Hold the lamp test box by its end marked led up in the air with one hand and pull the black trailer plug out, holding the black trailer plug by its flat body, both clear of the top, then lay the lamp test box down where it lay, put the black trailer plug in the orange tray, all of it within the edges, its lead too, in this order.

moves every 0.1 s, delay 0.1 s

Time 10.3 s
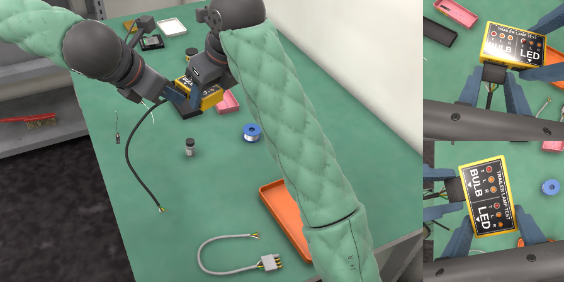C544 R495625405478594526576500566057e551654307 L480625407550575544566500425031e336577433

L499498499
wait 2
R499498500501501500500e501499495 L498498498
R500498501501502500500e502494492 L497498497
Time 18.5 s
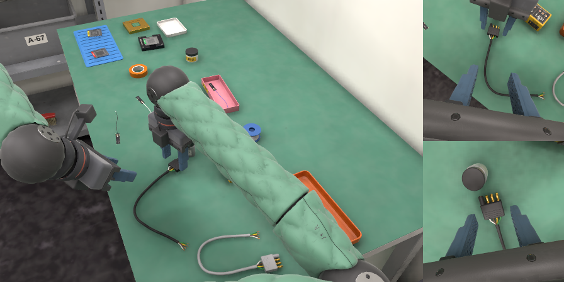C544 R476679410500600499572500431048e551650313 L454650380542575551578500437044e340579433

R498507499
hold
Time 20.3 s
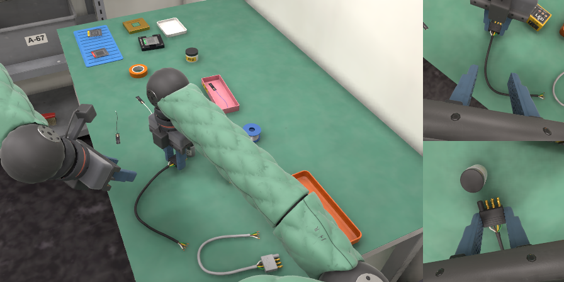C544 R476673410500600500572500431031e551649314 L454650380542575551578500437044e340579433

R499445500
R499443500e498486517
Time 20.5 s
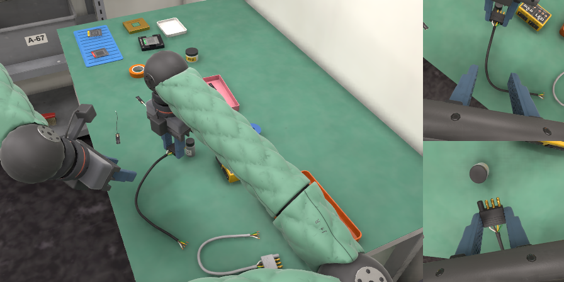C544 R476662410500600500572500431031e550646318 L454650380542575551578500437044e340579433

R499443499499500500500e498484517
R500443499499499500500e497484518
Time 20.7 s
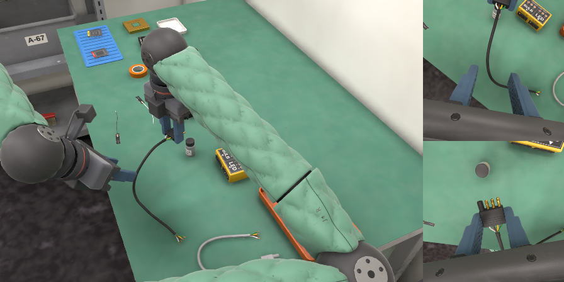C544 R476650410500600500572500431031e550642321 L454650380542575551578500437044e340579433

R503447499500497500500e498476511
R504454498500494500500e501470502
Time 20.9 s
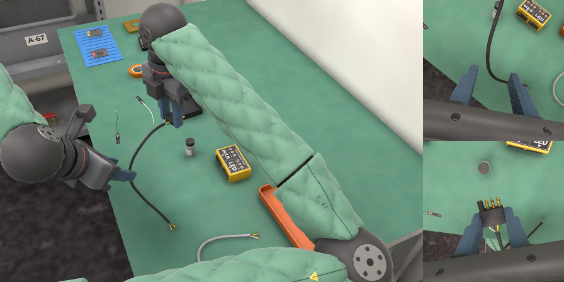C544 R477639410500600500573500432031e549637324 L454650380542575551578500437044e340579433

R507460497501491500500e501468493
R511468496501486500500e502475489
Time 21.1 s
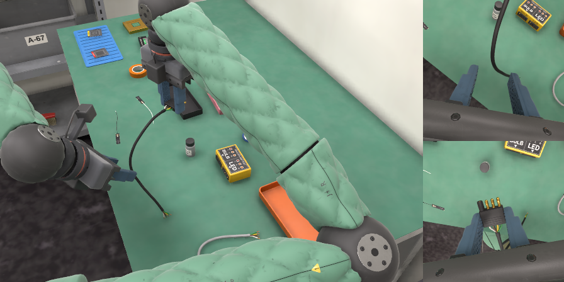C544 R478630410500600500578500437031e550630323 L454650380542575551578500437044e340579433

R516476495501483500500e503481483
R517487495501481500500e504487479 L499498499
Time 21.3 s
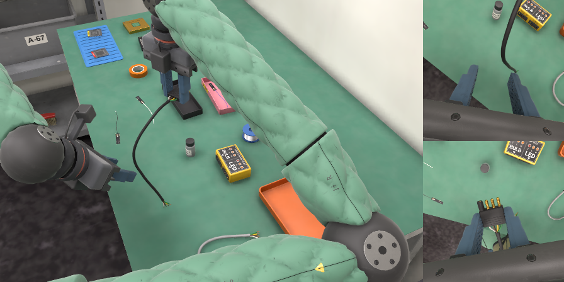C544 R482625409500600501585501448031e550625319 L454650380542575551578500437044e340579433

R517495495502481499500e504496480
R517499494501481499500e503502484
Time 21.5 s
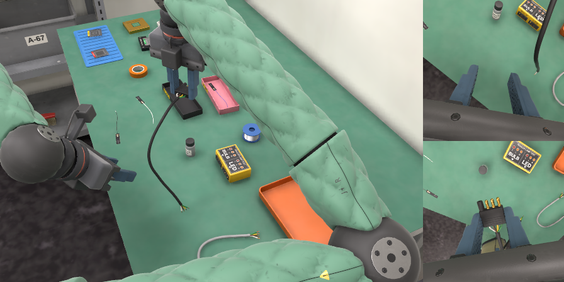C544 R486624408500600502592501460031e551623315 L454650380542575551578500437044e340579433

R517500494501480500500e503505484
R517499495501481500500
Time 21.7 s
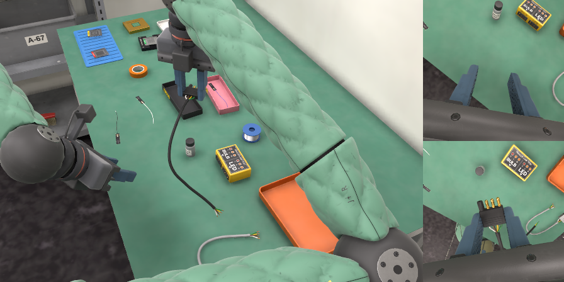C544 R490625407499600502597501474031e552624311 L454650380542575551578500437044e340579433

R517499495501481499500
R516500495501481499500
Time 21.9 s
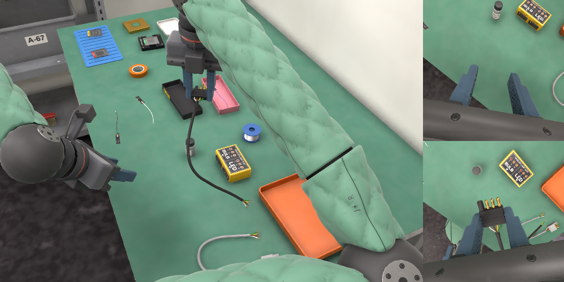C544 R494625406499600503599501488031e552625308 L454650380542575551578500437044e340579433

R517500494501481500500
R517499494502480500500
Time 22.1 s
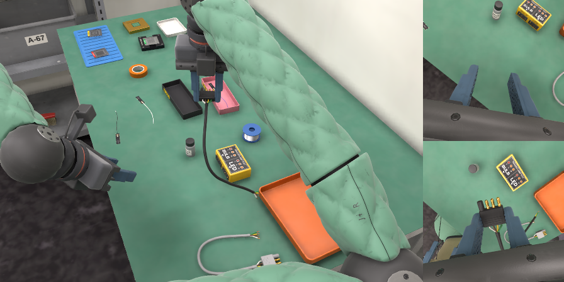C544 R498625405499600504600501503031e553626305 L454650380542575551578500437044e340579433

R517499494502481500500
R516500495501481499500
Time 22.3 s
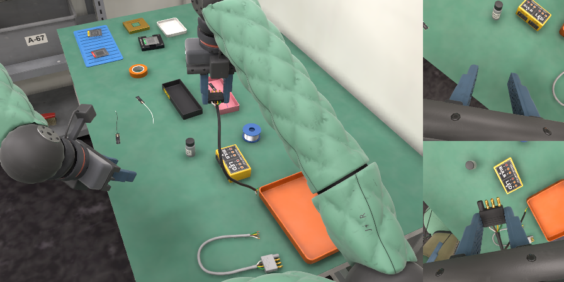C544 R502625404498600505598501517031e553626301 L454650380542575551578500437044e340579433

R516500495501481499500
R515499495501482500500
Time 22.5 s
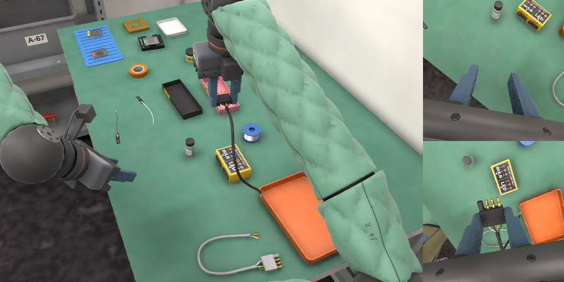C544 R505626403498600505595501531031e554627298 L454650380542575551578500437044e340579433

R514499495501485500500
R510499496501489499500
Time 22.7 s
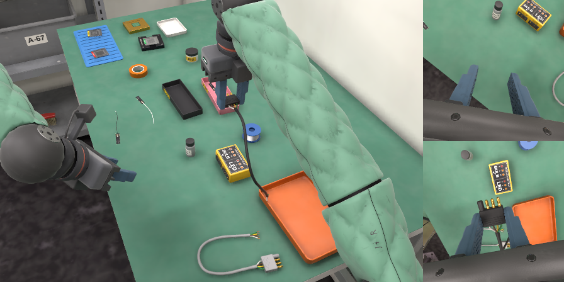C544 R509626402497600506591501542031e554627296 L454650380542575551578500437044e340579433

R505499497500493499500
R501498499500496500500
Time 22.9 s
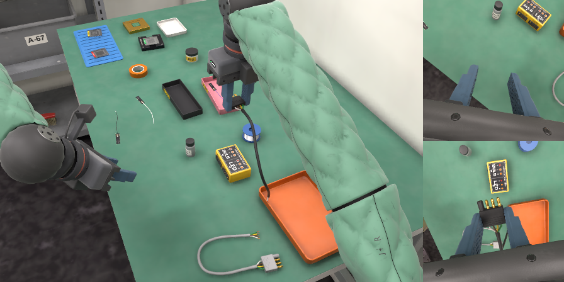C544 R510626401497600506588500547031e554628295 L454650380542575551578500437044e340579433

R499498500500499500500
hold
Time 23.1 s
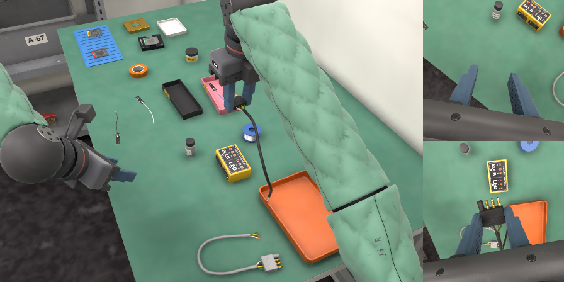C544 R511626402496600506587500548031e554628295 L454650380542575551578500437044e340579433

hold
hold
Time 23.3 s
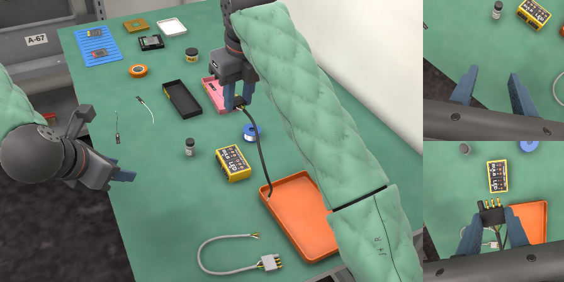C544 R511626402497600506588500548031e554628295 L454650380542575551578500437044e340579433

R499493499
R499488499
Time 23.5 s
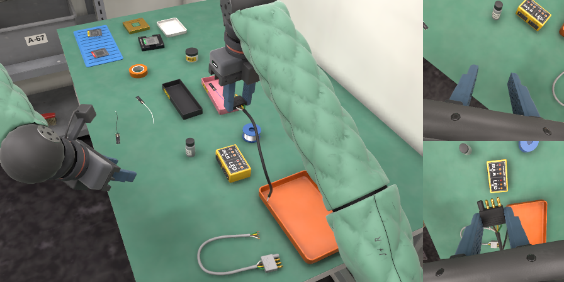C544 R511626402497600506588500548031e554628295 L454650380542575551578500437044e340579433

R498486499
R498487499
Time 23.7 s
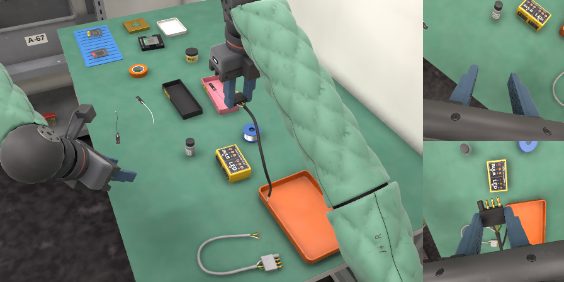C544 R511623402497600506588500548031e554627296 L454650380542575551578500437044e340579433

R499491499
hold
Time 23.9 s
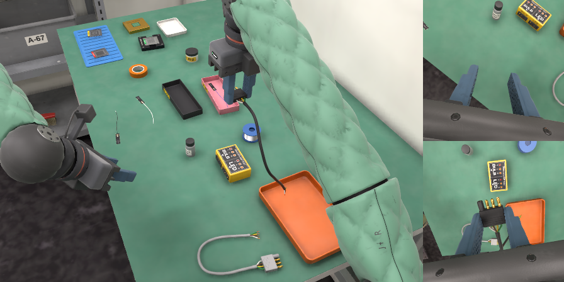C544 R511621401497600506588500548031e554627297 L454650380542575551578500437044e340579433

hold
hold
